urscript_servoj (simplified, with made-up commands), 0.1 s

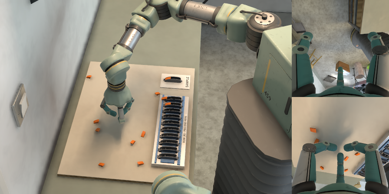R joints 84 57 -104 99 -121 85 53, 475 -347 883, -1 0 -100, -83 56 1, 19, tips 0 -18 133, 15 9 133, -15 9 132. L joints 107 47 -98 92 -117 115 -84, 522 292 1106, 0 0 -100, 0 -100 0, 142, tips 0 82 147, 71 -41 147, -71 -41 147. Torso joints 420. Base. Camera 722 750 2113, -21 -67 -71, -95 31 -1
right: servoj([1.4649, 0.9919, -1.8230, 1.7277, -2.1072, 1.4806, 0.9314])
right: rq_move(220)
right: set_thumb([0.000, -0.018, 0.133])
right: set_index([0.015, 0.009, 0.133])
right: set_middle([-0.015, 0.009, 0.132])
left: servoj([1.8626, 0.8274, -1.7063, 1.6110, -2.0417, 2.0124, -1.4622])
left: rq_move(0)
left: set_thumb([0.000, 0.082, 0.147])
left: set_index([0.071, -0.041, 0.147])
left: set_middle([-0.071, -0.041, 0.147])
set_torso([0.420])
set_base([0.000, 0.000, 0.0000])

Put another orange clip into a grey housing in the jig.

right: servoj([1.4148, 0.8309, -1.7436, 1.4201, -2.0760, 1.5083, 1.1974])
right: set_index([0.015, 0.010, 0.133])
